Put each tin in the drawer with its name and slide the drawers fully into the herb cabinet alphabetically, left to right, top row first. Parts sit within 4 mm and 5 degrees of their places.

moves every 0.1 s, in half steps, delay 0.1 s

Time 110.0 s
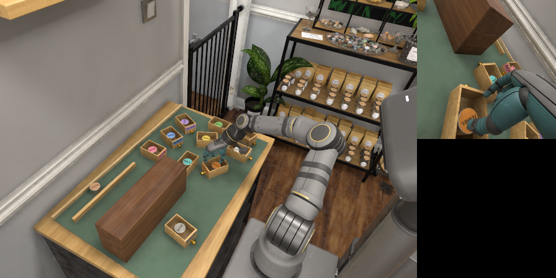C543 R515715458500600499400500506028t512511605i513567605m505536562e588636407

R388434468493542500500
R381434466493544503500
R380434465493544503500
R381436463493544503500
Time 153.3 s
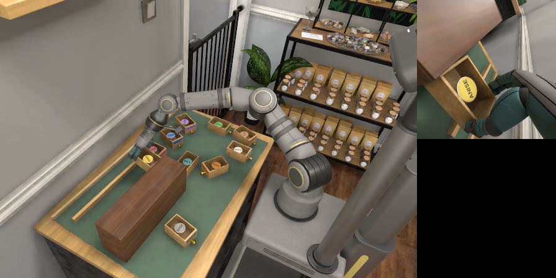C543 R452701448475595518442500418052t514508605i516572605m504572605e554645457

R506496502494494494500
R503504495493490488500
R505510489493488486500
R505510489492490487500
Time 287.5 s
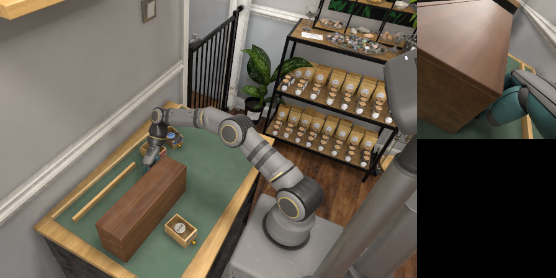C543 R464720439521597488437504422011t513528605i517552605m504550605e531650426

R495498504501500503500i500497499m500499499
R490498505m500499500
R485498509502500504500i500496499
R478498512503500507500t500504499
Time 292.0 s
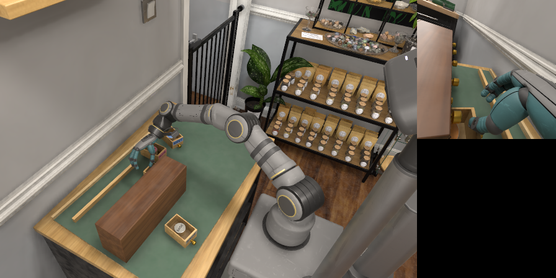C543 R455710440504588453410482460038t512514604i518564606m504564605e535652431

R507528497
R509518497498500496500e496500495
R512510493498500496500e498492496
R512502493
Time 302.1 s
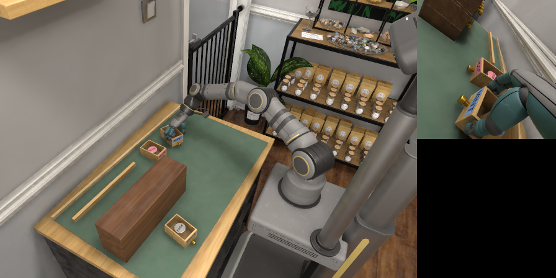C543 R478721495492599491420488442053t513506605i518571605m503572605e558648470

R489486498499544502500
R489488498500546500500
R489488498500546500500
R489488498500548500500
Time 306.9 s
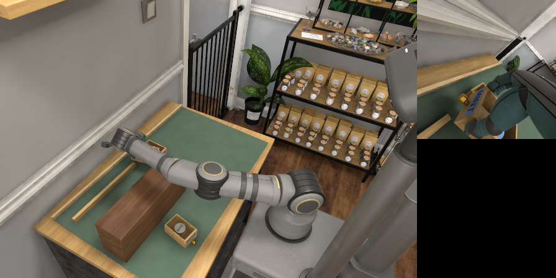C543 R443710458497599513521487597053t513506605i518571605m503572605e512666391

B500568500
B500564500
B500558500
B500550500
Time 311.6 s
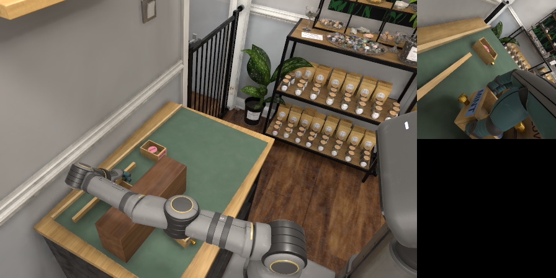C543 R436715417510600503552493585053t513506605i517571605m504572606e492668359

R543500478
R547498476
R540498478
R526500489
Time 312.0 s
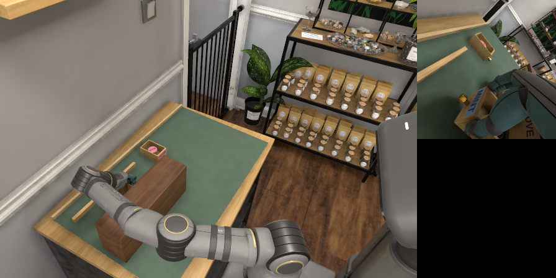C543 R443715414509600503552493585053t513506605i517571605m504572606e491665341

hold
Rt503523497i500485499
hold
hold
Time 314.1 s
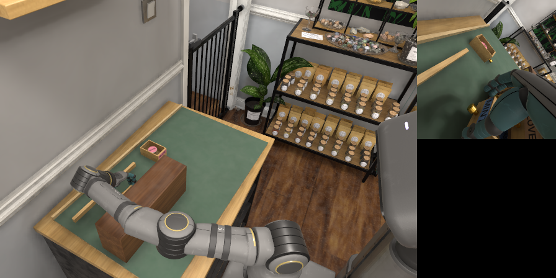C543 R439715416510599503549492587066t513500605i518578606m504578606e491666348

R480504523502460501500e497500475
R484504521501456503500e499494457
R487504520501456503500e498496458
R489504521500456500500e501488469
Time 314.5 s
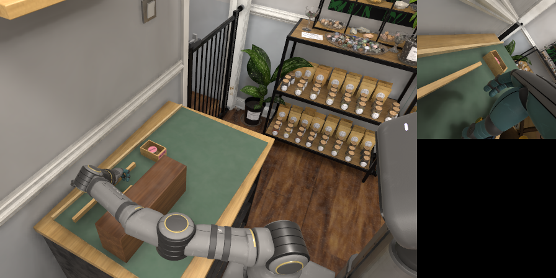C543 R435717421508600506525493597066t513500605i518578606m504579606e491666346

R490504522500458500500e501490477
R500508529500468500500e502486489
R510510533500478500500e502490497
R516508527e499494502
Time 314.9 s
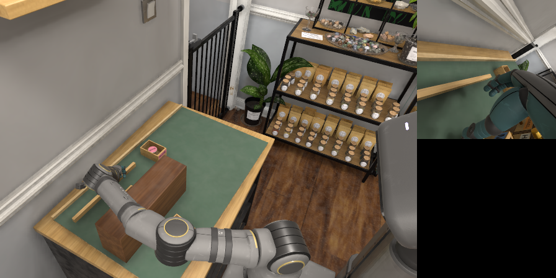C543 R435718425507599507504493600066t513500605i518578606m504579606e491664343

R518506512498496496500
R524502496495500492500
R533500483492500487500
R540500478490500482500
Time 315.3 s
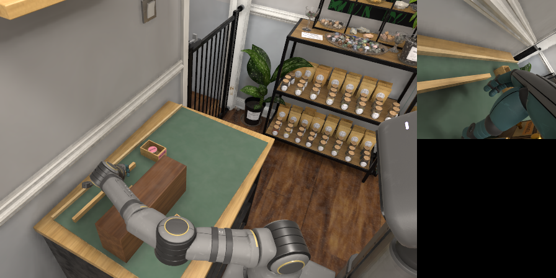C543 R439719426511599505502495600066t513500605i518578606m504579606e491663342

R544502476488500478500
R539502480490500482500
R529502485493500488500
hold
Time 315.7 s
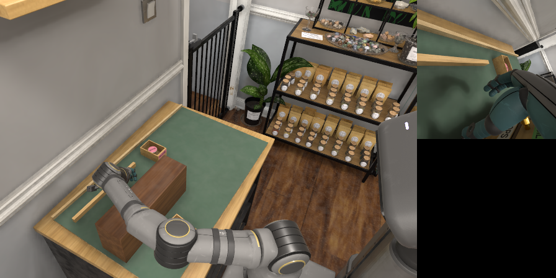C543 R445719422521598500502500600066t513500605i518578606m504579606e491661340

R508500498
hold
Rt497499499
R502500501t496498499
Rt496500499i500498500m500498500
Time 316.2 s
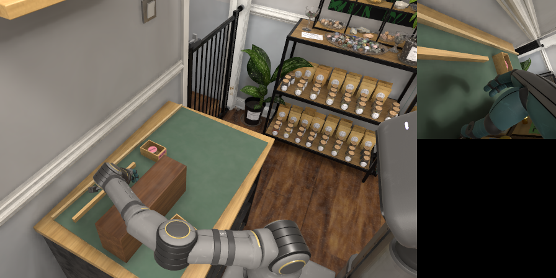C543 R446719421522598499502501600064t515501605i518578606m504578606e492661339

R498500503t497506500i500493500m500492500
R493500503497502501500t497511500i500489500m500488500
R491498499492506502500t498512500i500489500m500488500
R488500492483514504500t500511500i500489500m500488500
R490500482475520505500t500510500i500490500m500494500
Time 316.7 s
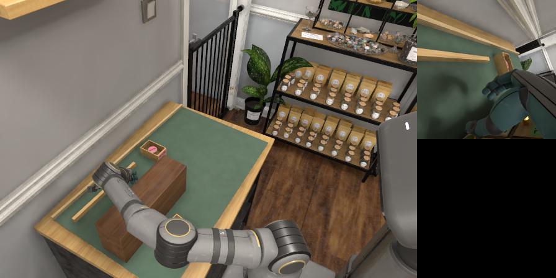C543 R445719421521598496504503600043t513511605i518567606m504567606e491661342

R494502477470524507500t500508500i500494500m500494500
R497500472467524507500t500503500i500496500m500496500
R500500471468524505500t500499500m500498500
R505500474473520504500t500506499i500494499m500497499
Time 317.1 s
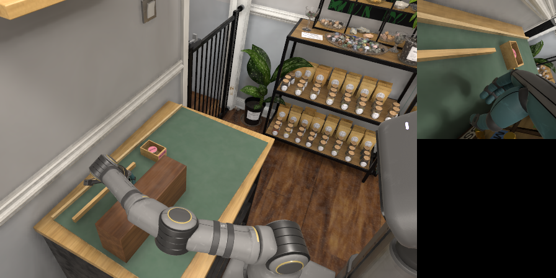C543 R444720416516596476517521596027t513519605i518559606m504559606e492659349

R510500480480514501500t500502500i500499500m500499500
R516500486488508500500
R519500489492506497500
R518500490
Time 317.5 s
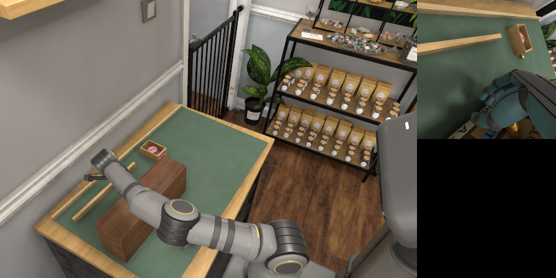C543 R445720413512593465525531592024t513521604i518557605m504558606e492657351

R513500494497502498500
R508500498
hold
hold
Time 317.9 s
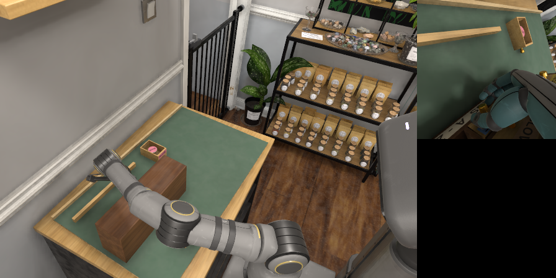C543 R447720411513592463526533591024t513521605i518558606m504558606e492656349

R500498500
hold
Rt500503500i500496500m500496500
Rt500505500i500494500m500494500
Rt500505500i500494500
R502500501t500505500i500495500m500494500
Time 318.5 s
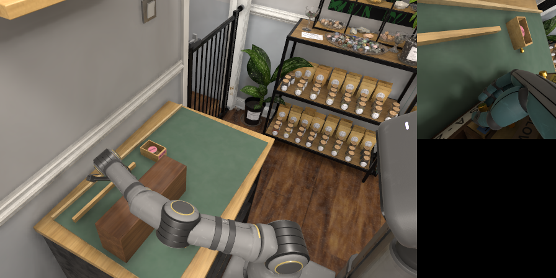C543 R447720411513592463526533591018t513524605i518554606m504554606e492656349

Rt500501500i500498500m500499500
Rt500505499i500495499m500497499
R499498502t501509497i499493498m500496498
R492498505501500503500t501511497i499492497m500495498
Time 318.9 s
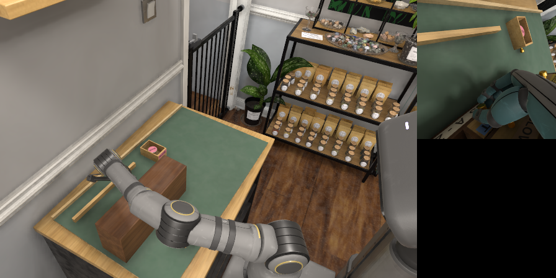C543 R447720411513592463526533591010t513528604i518549605m504551606e492656349

R485498509504500505500m500495498
R473498516507500512500i500497499m500494498
R465498520507500514500i500499500
R464496522507500514500
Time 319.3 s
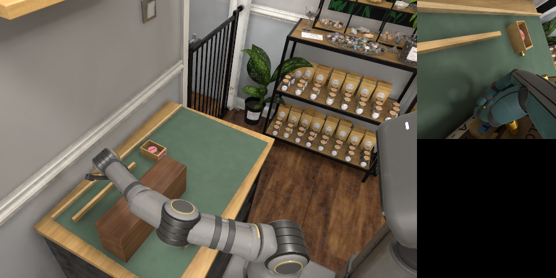C543 R443720413508594466525532592004t513531604i517544604m503551606e492657351

R472498518507500512500t500506498m500495498
R484498511t499504499i500501501
Rt499502500i500502501m500496499
Rt499501500i500503501
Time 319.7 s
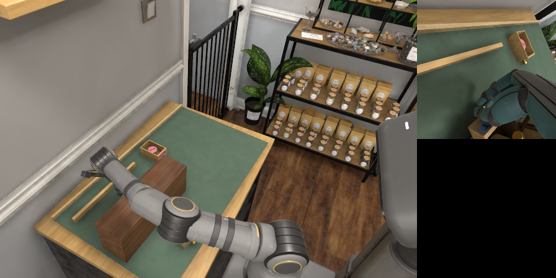C543 R439719416504595468523530593005t513530604i517545605m503551606e492658353

Rt499501500
Rt499500500i500501500m501497499
hold
R495500504501500503500t499500500
R488500507503500507500m500498499
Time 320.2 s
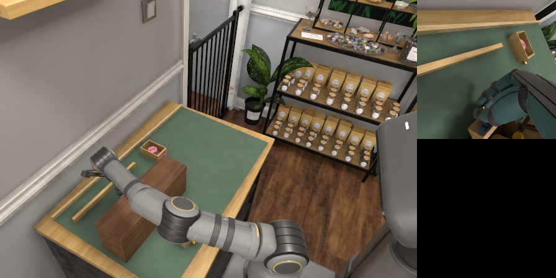C543 R439719416504595468523530593007t513529605i517547605m504550606e492658353

R480502513505500510500
R475502517507500512500t500501499e499512509
R476504515507500512500i500501500e497514508
R480504513505500510500e498516503
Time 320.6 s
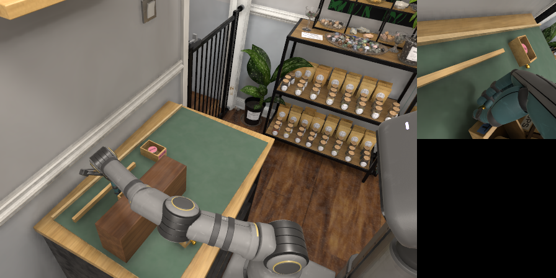C543 R435720418498596472521528594008t512528604i517547605m504550606e492660355

Re499506502
R495502504t501504499i500498500
Ri500499499
Rt500500501i500502500m500501500
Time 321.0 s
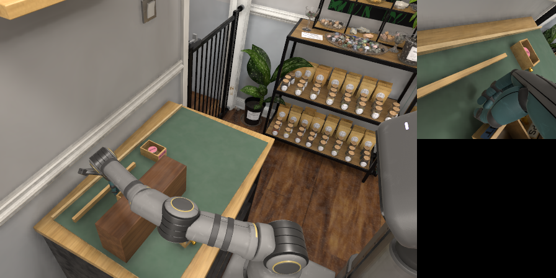C543 R433720419495596473520528594005t513530604i517546605m504549605e492660355

hold
Rt500495501i500506501m500504500
R501494503500498500500t500491500i500510501m500509500
R498490503498494499500t500486500i500515501m500514500
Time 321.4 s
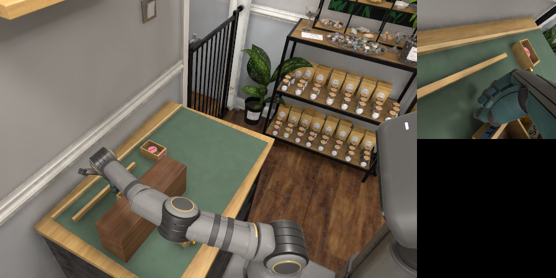C543 R433720419495596473520528594010t513528605i517551605m504551605e492660355

R496482507497488498500t500482500i500517500m500515500
R493478510493482496500t500481500i500518500m500517500
R494472513493478496500t500483500i500516500m500517500
R494470513493478496500i500511500
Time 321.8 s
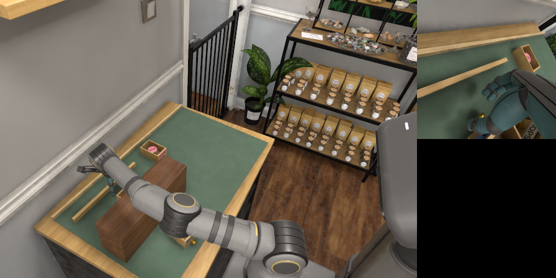C543 R433717420499595470512530595054t512506605i517573606m503572605e493660360

R493470510493478496500
R495472508493478496500
R500478507491480496500
R508486503489482495500
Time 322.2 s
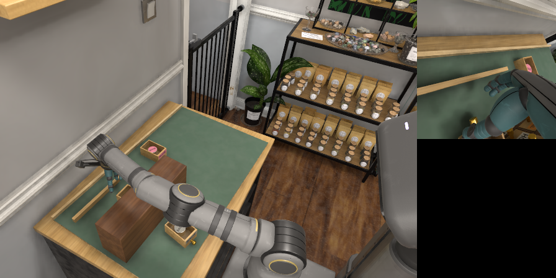C543 R432712422506594467501533594066t512500605i518579606m503579605e495660367

R517494496486484496500
R523502494485486497500
R526504489485486497500
R528506490485488497500
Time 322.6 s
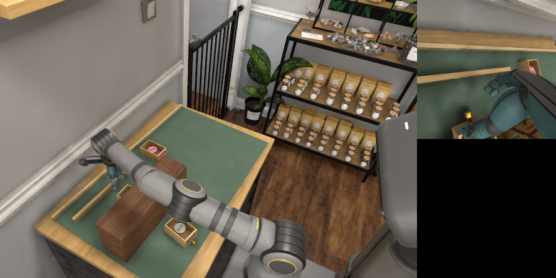C543 R435712421511591460494540591066t512500605i518579606m503579605e496659368

R528506490483486496500
R526508489483488496500
R523506491488490497500
R516504494492492497500
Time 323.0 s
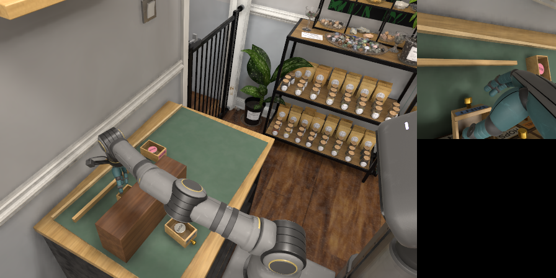C543 R440713418516586452487550586066t512500605i518579606m503579605e496655365

R512510496
R509520497
R510530495
R510534495
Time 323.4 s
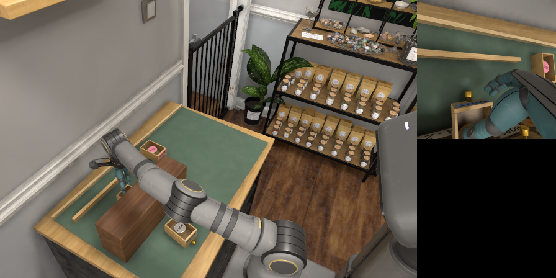C543 R442715418518585451486551585066t512500605i518579606m503579605e495655364

R509532497
R508524498
R506514502
R507506504
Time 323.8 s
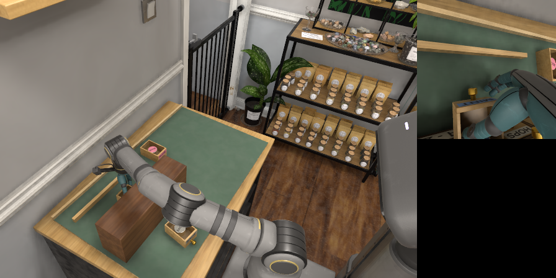C543 R443721417518585451486551585066t512500605i518579606m503579605e495655362

R506502509
R506500509
hold
hold
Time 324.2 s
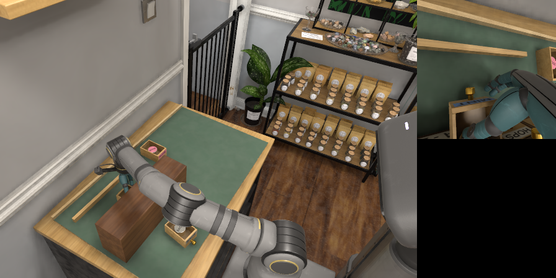C543 R444721418518585451486551585066t512500605i518579606m503579605e495655362

hold
R496492502
R491482503502500501500
R484468506507498500500
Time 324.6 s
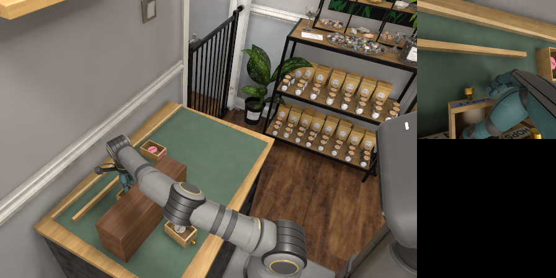C543 R444720418518586451486551585066t512500605i518579606m503579605e495655362

R481456511516498501500
R471458519527496503500
R461466527536498507500e491512480
R455484533543498507500e490524479
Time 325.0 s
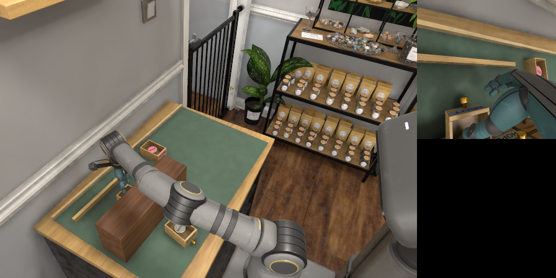C543 R440714421518590461484542589066t512500605i518579606m503579605e495654362

R455500533545500508500
R460518532543500507500
R469532525537500505500
R482540517529498502500
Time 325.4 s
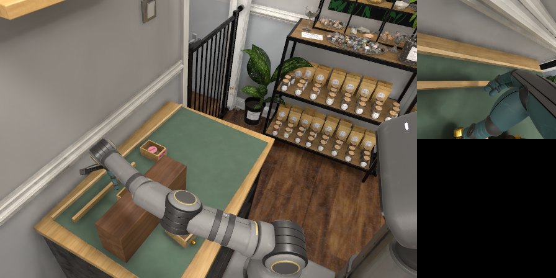C543 R432716428514598488483514597066t512500605i518579606m503579605e493661358

R491538506518498502500
R499526502
R500512500503500499500
hold
